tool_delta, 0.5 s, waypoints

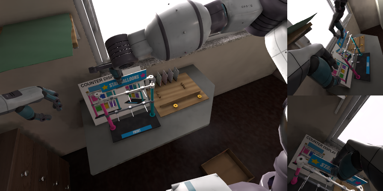R -138 460 484, -1 100 5, -33 -5 94, 0, tips 22 48 153, 31 64 155, 6 67 154. L -375 446 305, 11 98 18, -54 21 -82, 24, tips 21 -35 153, 30 -80 155, 6 -80 155. Base. Camera 865, -4 77 64, 100 5 0

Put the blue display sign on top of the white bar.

R500497512495497508500t504522492i499485494m500493497 L500500500500500500501t500500500i500500500m500500500 B500500500
